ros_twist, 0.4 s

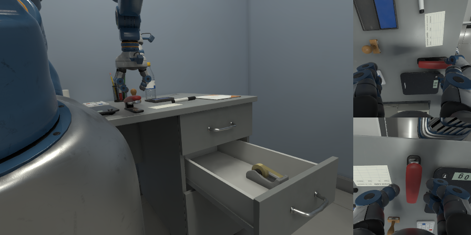R 316 332 424, 0 12 -99, -100 1 0, 44, tips 0 -34 116, 15 33 117, -15 32 117. L 378 457 524, 0 0 -100, 0 -100 0, 115, tips 0 72 116, 15 -71 117, -15 -71 117. Camera 111 -345 432, 47 86 -19, 87 -49 -8

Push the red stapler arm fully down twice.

right_twist: {linear: {x: 0.052, y: -0.027, z: -0.008}, angular: {x: 0.00, y: 0.00, z: 0.00}}
right_gripper: {position: 0.045}
right_thumb: {thumb_x: 0.000, thumb_y: -0.003, thumb_z: 0.000}
right_index: {index_x: 0.000, index_y: 0.000, index_z: 0.000}
right_middle: {middle_x: 0.000, middle_y: 0.000, middle_z: 0.000}
left_twist: {linear: {x: 0.000, y: 0.000, z: 0.000}, angular: {x: 0.00, y: 0.00, z: 0.00}}
left_gripper: {position: 0.115}
left_thumb: {thumb_x: 0.000, thumb_y: 0.000, thumb_z: 0.000}
left_index: {index_x: 0.000, index_y: 0.000, index_z: 0.000}
left_middle: {middle_x: 0.000, middle_y: 0.000, middle_z: 0.000}
